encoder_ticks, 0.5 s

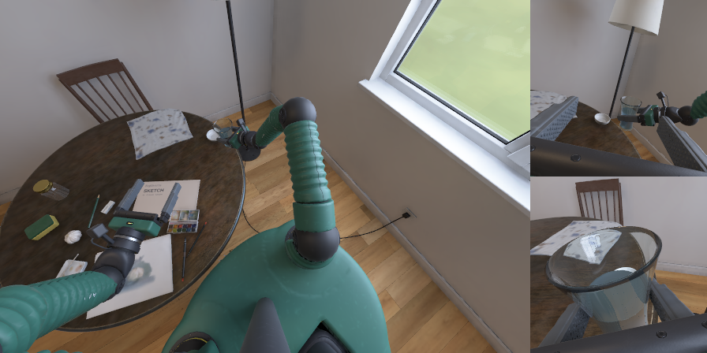R joints 37 59 17 97 133 36 2, 699 -334 70, 88 17 -45, 23 -97 8, 72. L joints -2 18 -8 145 122 75 17, 485 25 285, 65 -75 -13, -76 -65 2, 110. Torso joints 619. Base. Head -43 61. Camera 83 -47 788, 36 -33 -87, -68 -73 0
2465,2723,2238,3156,3562,2459,2075,72,2027,2252,1956,3696,3437,2906,2245,110,619,0,0,2048,1562,2739

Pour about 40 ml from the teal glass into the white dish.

2336,2788,2138,2918,3756,2292,2033,66,2029,2252,1955,3698,3434,2908,2244,110,619,0,0,2048,1562,2739
